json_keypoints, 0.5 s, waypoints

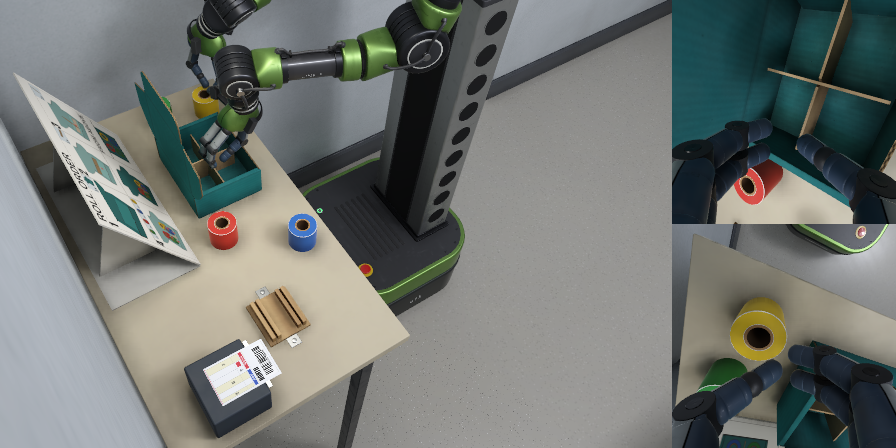R 468 -156 105, 13 12 -99, -46 89 5, 5, tips 0 -10 142, 12 12 144, -12 12 144. L 552 55 113, 49 -5 -87, -86 -18 -47, 21, tips 0 20 146, 12 -18 147, -12 -19 147. Base. Camera 879 905 1152, -35 -46 -82, -84 54 6
{"right": {"points": [452.8, -170.4, 222.9, 473.7, -167.5, 104.1, 462.3, -145.4, 105.2], "thumb": [0.0, -10.0, 141.5], "index": [11.5, 12.0, 143.9], "middle": [-11.5, 12.0, 143.9]}, "left": {"points": [493.7, 61.0, 217.7, 534.8, 51.6, 103.5, 570.0, 59.1, 122.8], "thumb": [0.0, 19.6, 145.7], "index": [11.5, -18.2, 146.8], "middle": [-11.5, -18.5, 146.9]}, "base": [0.0, 0.0, 0.000]}

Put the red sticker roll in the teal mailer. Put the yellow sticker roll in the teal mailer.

{"right": {"points": [440.6, -175.3, 221.7, 468.4, -181.1, 103.4, 448.0, -146.4, 103.7], "thumb": [0.0, -19.2, 146.0], "index": [11.5, 18.1, 146.8], "middle": [-11.5, 18.1, 146.8]}, "left": {"points": [541.4, 118.2, 227.3, 559.7, 97.7, 108.7, 583.8, 68.8, 124.4], "index": [11.5, -18.0, 146.7], "middle": [-11.5, -18.6, 146.9]}, "base": [0.0, -0.1, 0.000]}
